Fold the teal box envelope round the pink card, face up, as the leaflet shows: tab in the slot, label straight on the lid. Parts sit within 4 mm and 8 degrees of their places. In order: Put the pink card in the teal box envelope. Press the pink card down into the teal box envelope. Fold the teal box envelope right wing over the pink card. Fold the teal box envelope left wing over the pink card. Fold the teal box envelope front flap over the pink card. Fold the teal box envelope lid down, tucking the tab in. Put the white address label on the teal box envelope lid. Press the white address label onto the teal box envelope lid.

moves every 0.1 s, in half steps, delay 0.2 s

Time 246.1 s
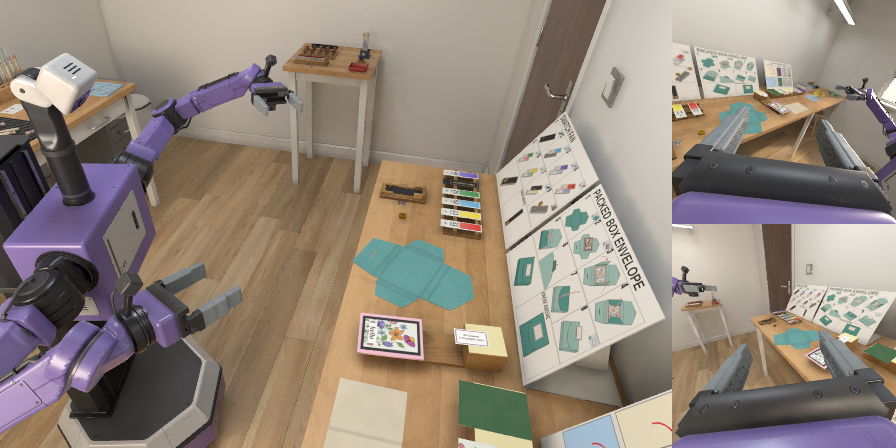C538 R455630380567507574574485434094e347669327 L465622537550507414414490449094e363655593

hold
R500498500 L500498500
R500490500e500490500 L500490500e500490500
R500480500e500480500 L500480500e500480500
R500468500e500468500 L500468500e500468500
R500458500e500458500 L500458500e500458500
R500446500e503450499 L500446500e500448500
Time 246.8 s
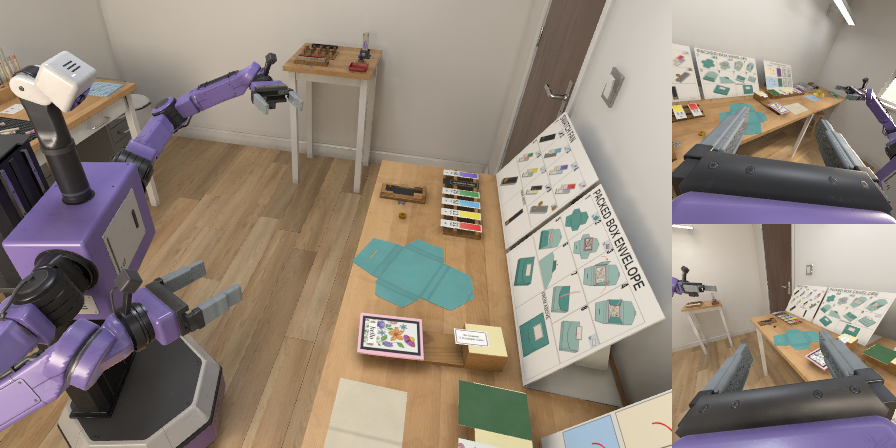C538 R455627380567507574574485434094e347666327 L465619537550507414414490449094e363652593

R500436500e503442499 L500436500e501440498
R500436500e503444499 L500438500e501442498
R499444502e503448499 L500444500e501448498
R500454500e500456500 L500454500e500456500
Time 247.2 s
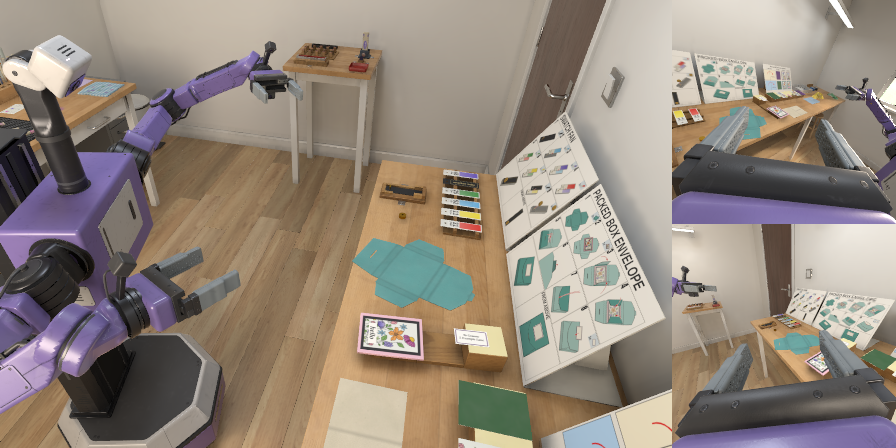C538 R455617380567507574574485434094e347658327 L465609537550507414414490449094e363643592

R500454500e500456500 L500452500e500454500
R500452500e500454500 L500452500e500452500
R500450500e500452500 L498450499e500452500
R500454500e500452500 L498454499e499454502
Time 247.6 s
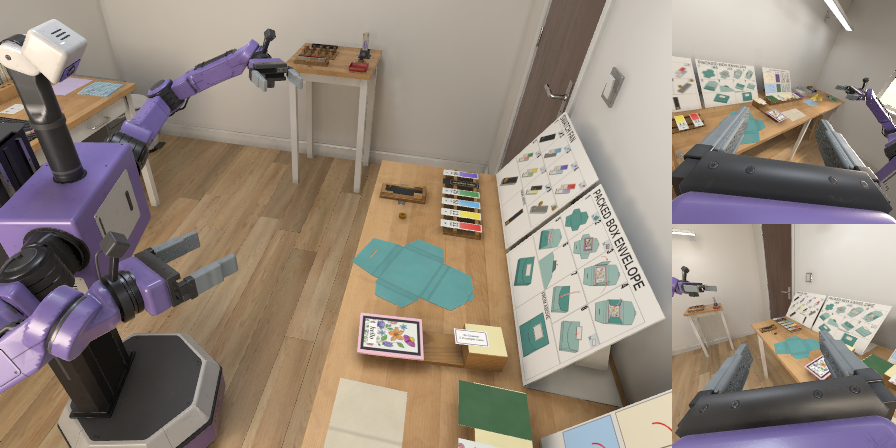C538 R455610380567507574574485434094e347650326 L466603537550507414414490449094e363636592

R500450500e497448501 L500450500e499450502
R500442500e500444500 L500442500e500442500
R498440499e500442500 L500440500e500440500
R498438499e500442500 L500438500e500440500
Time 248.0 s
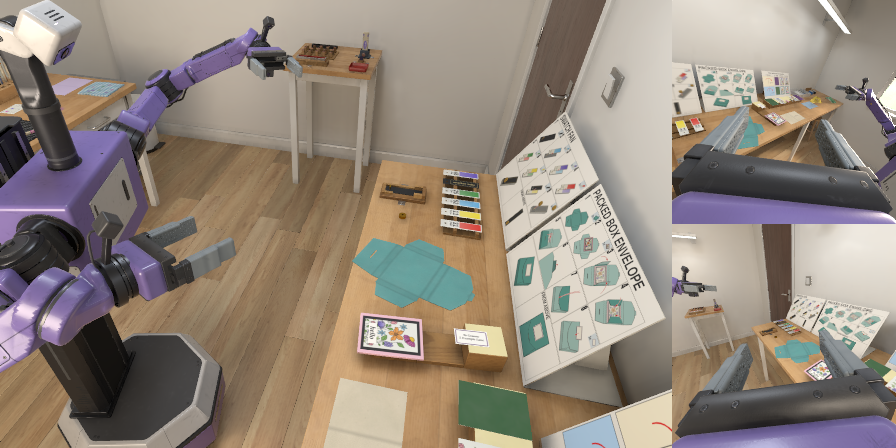C538 R455602380567507574574485434094e347642327 L466595537550507414414490449094e363628592

R500440500e500440500 L500440500e500440500
R500442500e500440500 L500442500e500442500
R500446500e498442499 L499446502e500444500
R500448500e500446500 L500448500e500448500
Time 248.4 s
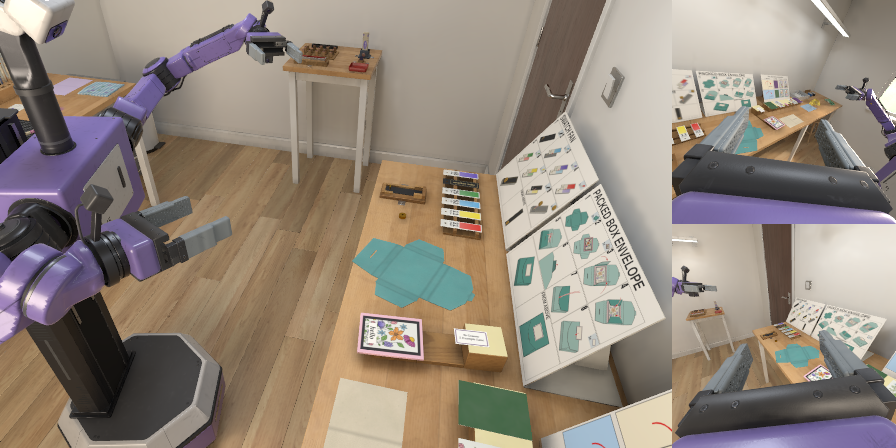C538 R455593380567507574574485434094e348633326 L465585537550507414414490449094e363618592

R500450500e500448500 L500450500e500448500
R500448500e500448500 L500448500e500448500
R500446500e500448500 L500446500e500446500
R500446500e500446500 L500446500e500446500
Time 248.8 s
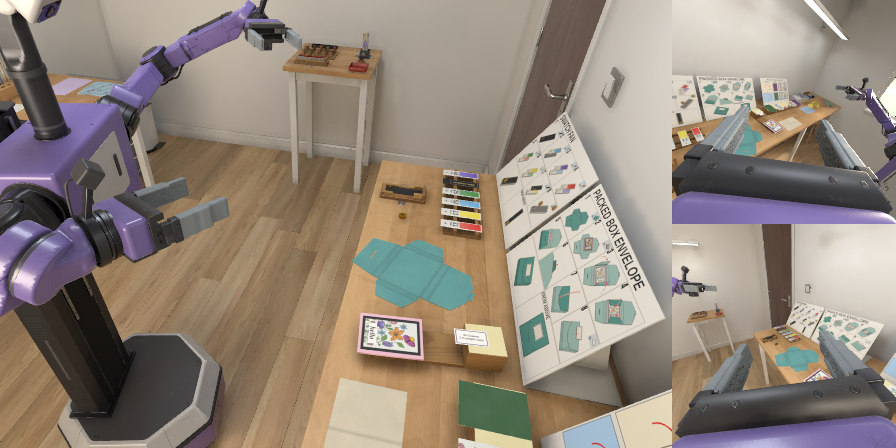C538 R455584380567507574574485434094e347624327 L465576537550507414414490449094e363610592

R500444500e500446500 L500444500e500444500
R500444500e500444500 L500446500e500444500
R500444500e500444500 L500444500e500444500
R500446500e498446499 L500446500e500446500
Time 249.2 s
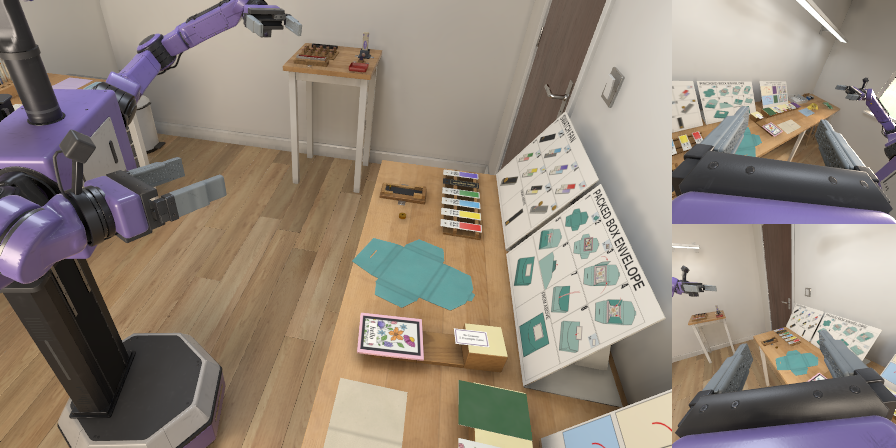C538 R455575380567507574574485434094e348616326 L466567537550507414414490449094e363601592

R500448500e500446500 L500446500e500448500
R500452500e497448501 L498452499e499450502
R500460500e493450500 L500460500e496454502
R499470502e494462501 L500472500e494464501
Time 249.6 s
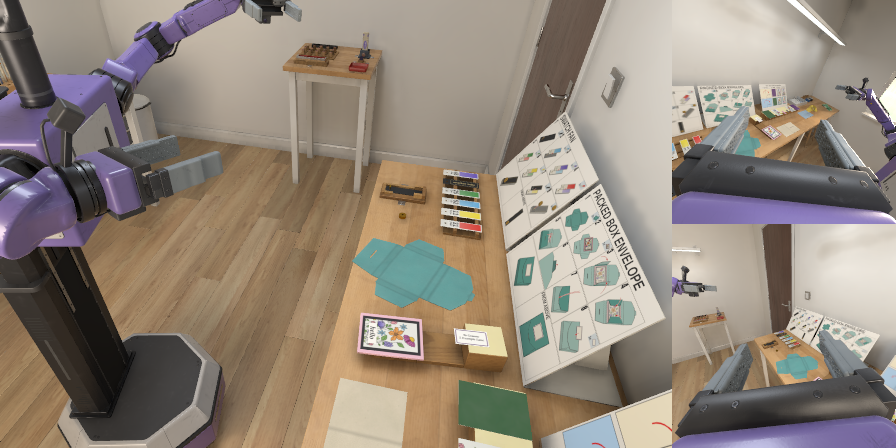C538 R455567380567507574574485434094e347607327 L465560537550507414414490449094e363593592

L500484500e497480501
hold
hold
hold
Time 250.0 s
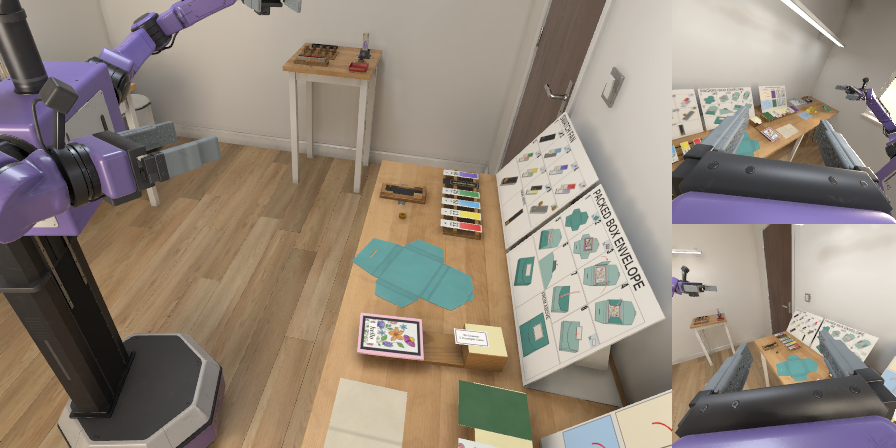C538 R455564380567507574574485434094e347603327 L465556537550507414414490449094e362589593

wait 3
L503498499498500499500
L508494495495498497500
L512490491490496494500
L520488487484494492500
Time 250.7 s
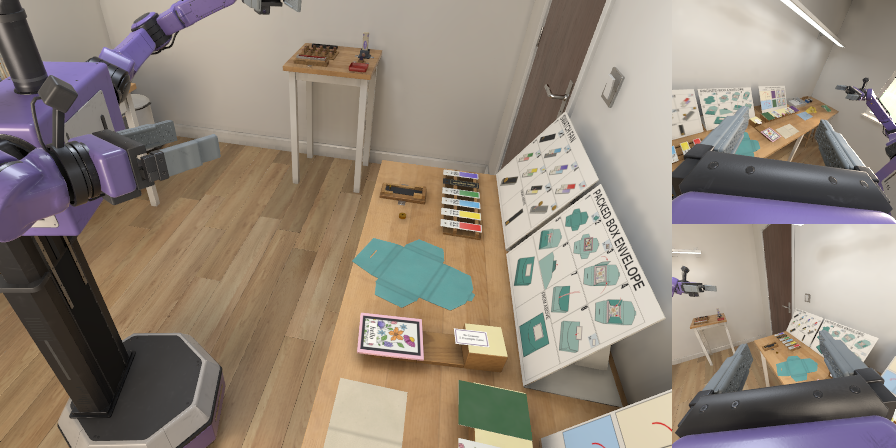C538 R455564380567507574574485434094e347603327 L466556537550506414414490449094e363588592

L527486483480490490500
L536488484476486490500
L544490485472480488500
L555498491471472489500
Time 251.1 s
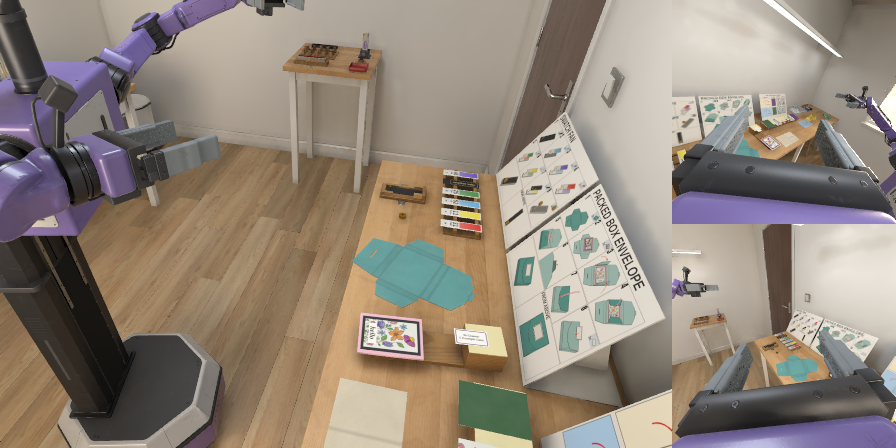C538 R455564380567507574574485434094e347603327 L470554534554495416416489446094e363589592

L562508498471466494500
L569524507472458499500
L572546516475452506500
L574572524480446513500
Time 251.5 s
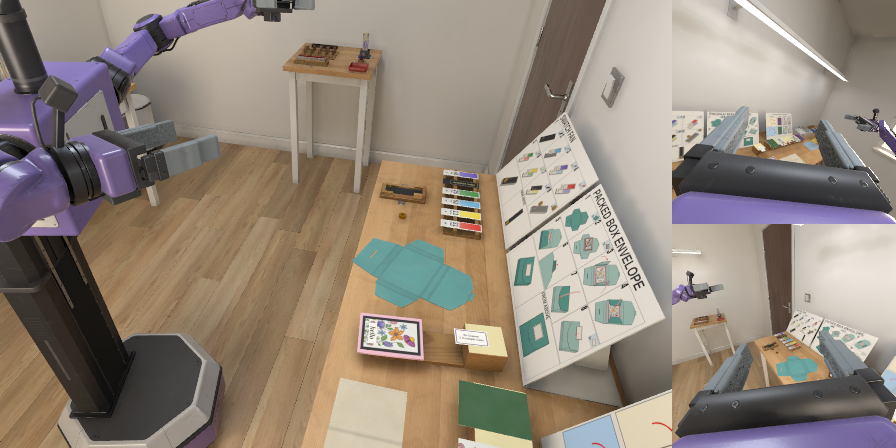C538 R455564380567507574574485434094e347603327 L479554533567480428425483436094e364590592

L571600530487442525500
L563632534495440535500
L549660535502440546500e505518503
L529686532510444556500e506518501
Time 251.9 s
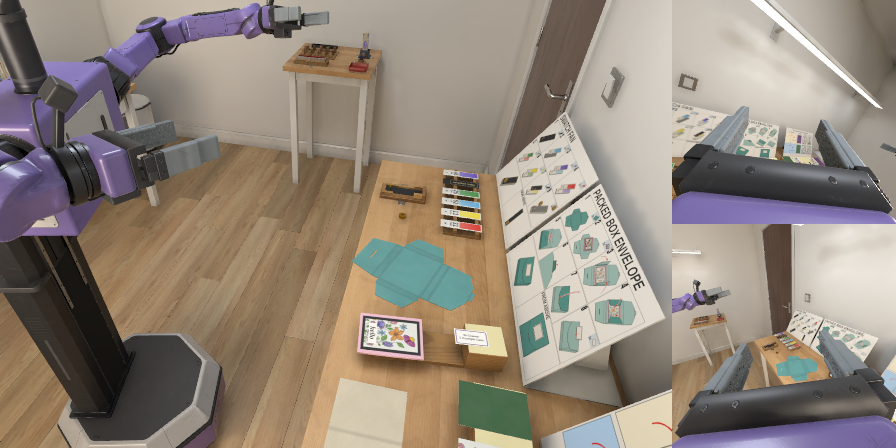C538 R455564380567507574574485434094e347603327 L490568537587483453450470419094e366592593

L505708526517448567500e509518501
L477722519524456576500e506516501
L448726512528466581500e507516500
L421722506530476584500e504514500
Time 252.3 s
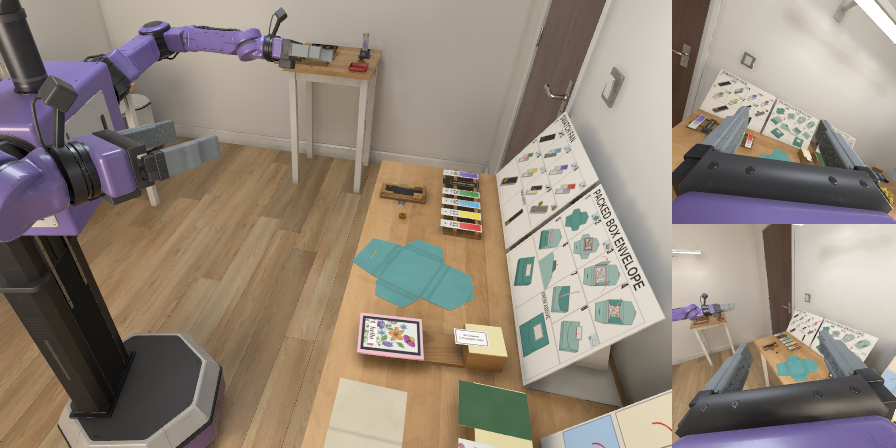C538 R455564380567507574574485434094e347603327 L494594541597510477482466408094e367595593

L398710498531484587500e503512502
L380692492531492587500e506510501
L366670488529500583500e506510499
L363644486525504578500e504510500
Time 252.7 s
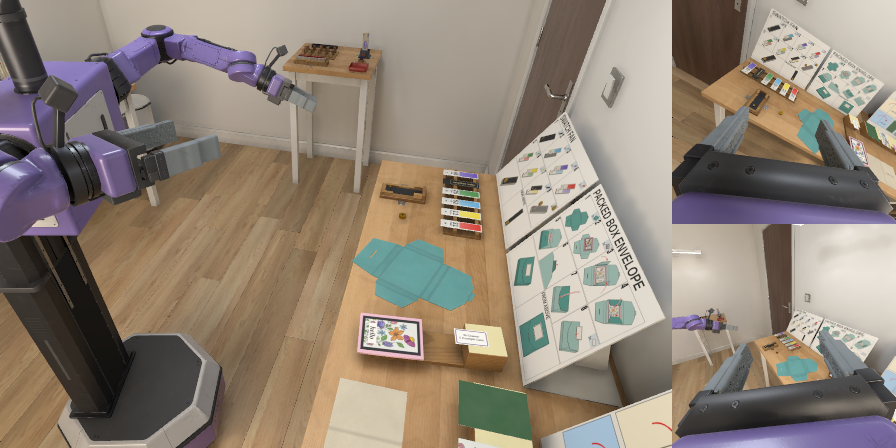C538 R455564380567507574574485434094e347602327 L482628542584554496508480402094e367597593

L367618487520508571500
L377594486515508563500
L395572487511508554500
L416550488509508543500
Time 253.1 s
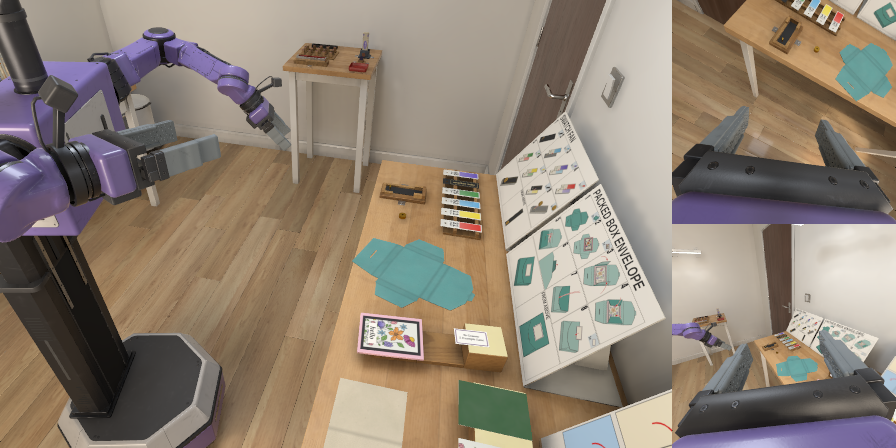C538 R455564380567507574574485434094e347603327 L458653540552585504510499400094e367599593

L440532494506506529500
L464518497503504518500
hold
L496502500
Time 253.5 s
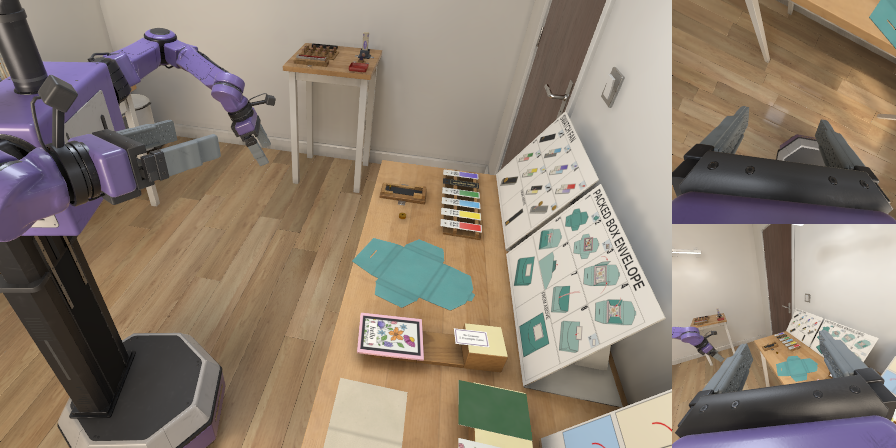C538 R455564380567507574574485434094e347603327 L448660539536593506506504400094e367599593

hold
hold
hold
R503498502499500497500
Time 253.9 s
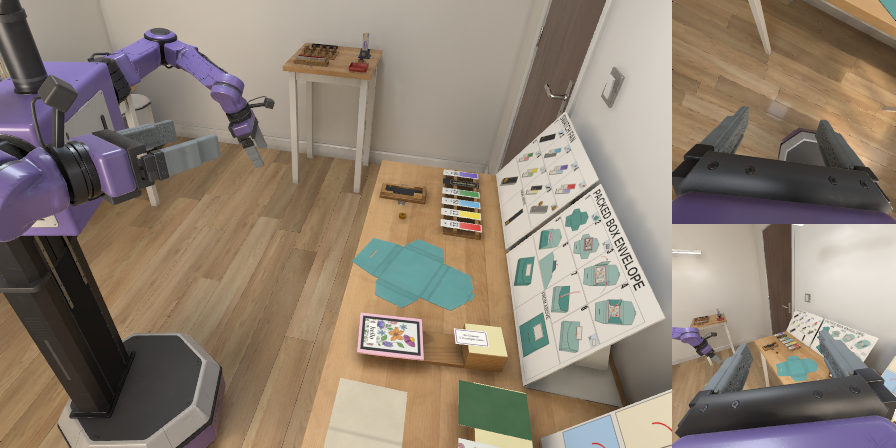C538 R455564380567507574574485434094e347603327 L446660539533594506505505400094e368599593

R510496506497500493500
R520492513497500486500e514490497
R531488519495500481500e524484496
R541486525494500475500e533484497
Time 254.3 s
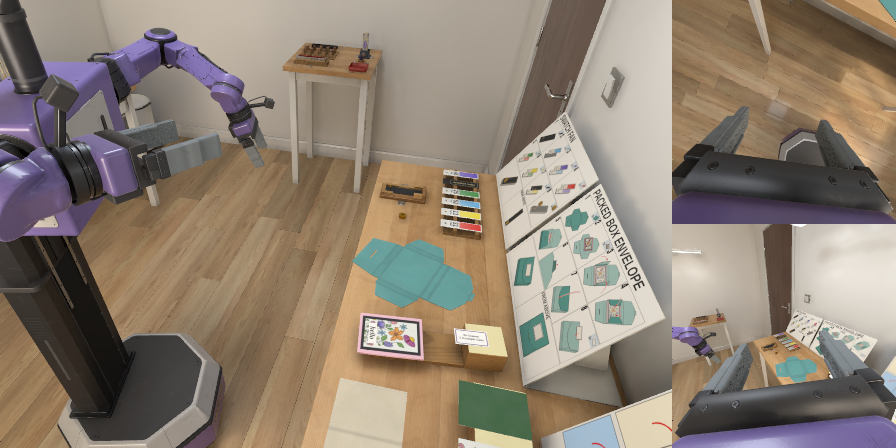C538 R456563381567505574573481435094e348602326 L446660539533594506505505400094e368599593

R552484530493502470500e542484497
R562486536491504464500e550482495 Le499506502
R572486540490508459500e556484497
R580492542490512456500e563486501
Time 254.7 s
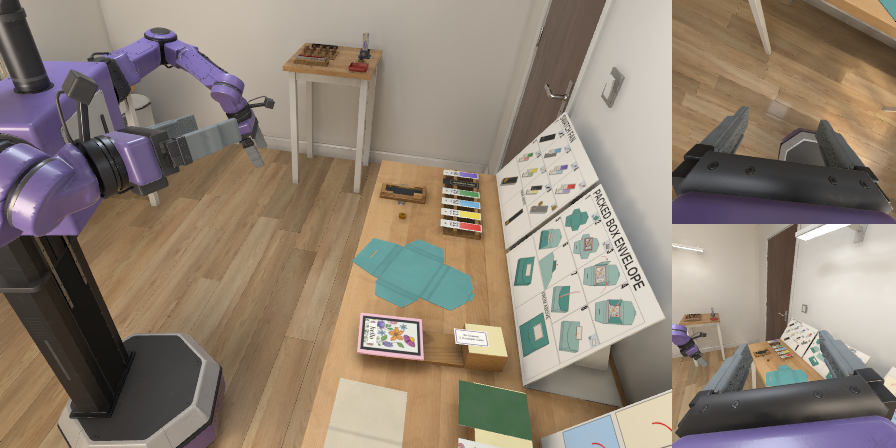C538 R463561385568498574570469435094e354599326 L446660539533594506505505400094e368599593

R587496542488516455500e572490502
R594506542486522454500
R600516540485528456500
R606530537481534458500
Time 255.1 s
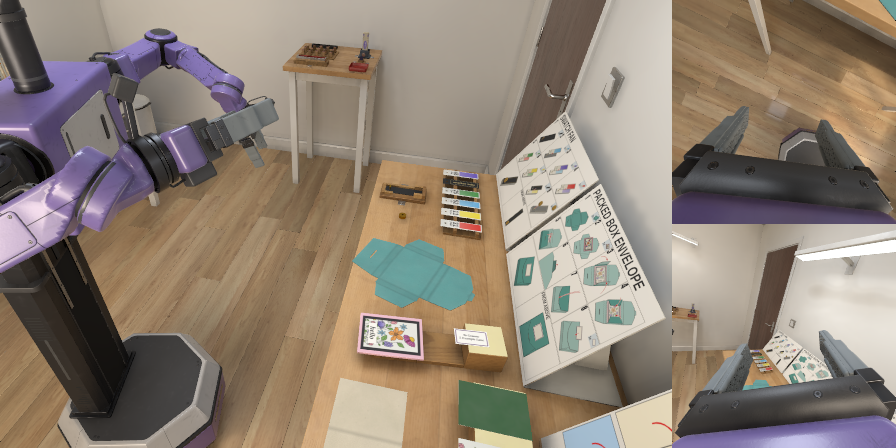C538 R479560392572485568552447433094e365598326 L446660539533594506505505400094e368599593

R608546534481540462500
R610564530477546469500
R608586522474552477500e586546527
R603604516470556484500e582554531
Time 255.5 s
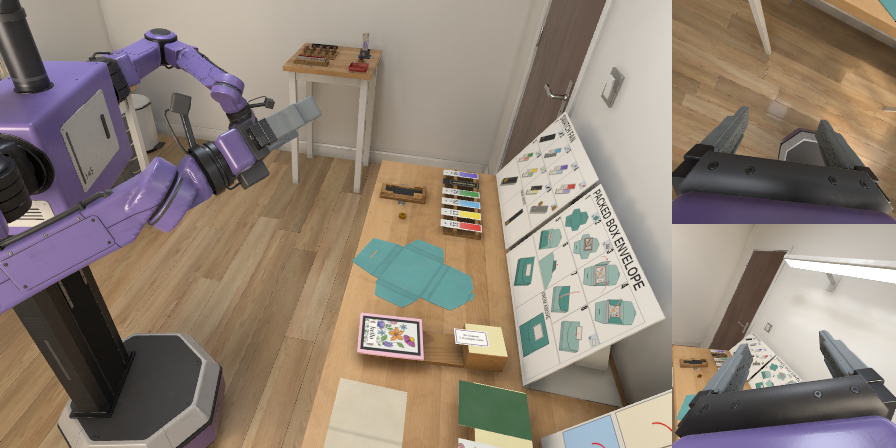C538 R496567398581476554525431432094e379600328 L446660539533594506505505400094e368599593

R593626513466556493500e577568538
R584644509462556505500e567570539
R570662508457554516500e560576544
R555676506454552526500e552582549
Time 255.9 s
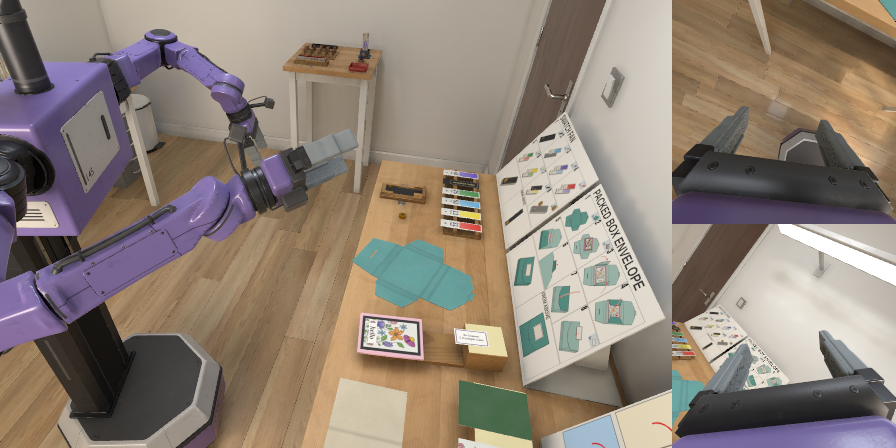C538 R509583400591479535505420440094e391609333 L446660539533594506505505400094e368599593

R540686508453546534500e542582550
R521692508454540540500e532582550
R505692510454532544500e523580550
R490688513456526548500e516576547
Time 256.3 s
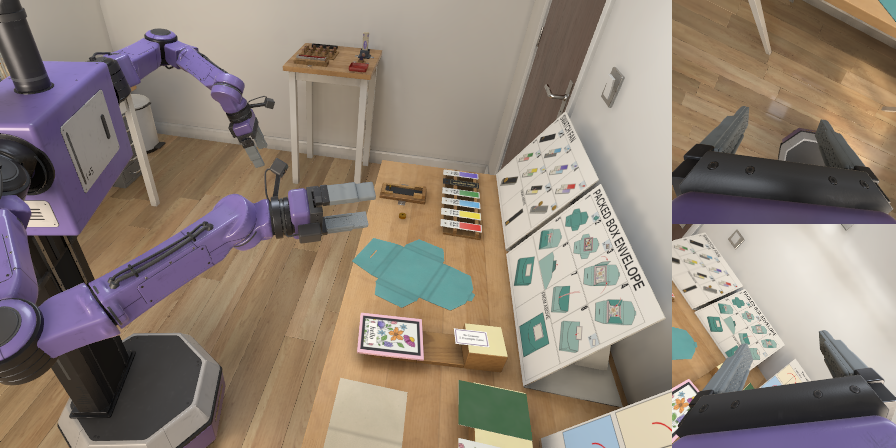C538 R517611401599500512505408460094e399622341 L446660539533594506505505400094e368599593

R477676514458518549500e509570546
R467662515462512550500e503564542
R463644515467508546500e499558539
R462622516472504542500e498548534
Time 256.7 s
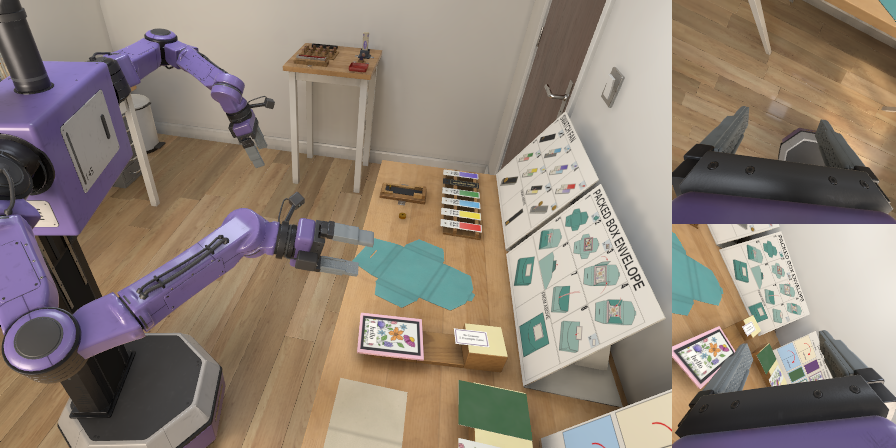C538 R515640403596527497526406480094e401633348 L446660539533594506505505400094e368599593

R463602515478502536500e497540528
R469578512484500530500e496530521
R476554509489500521500e495522516
R485532505
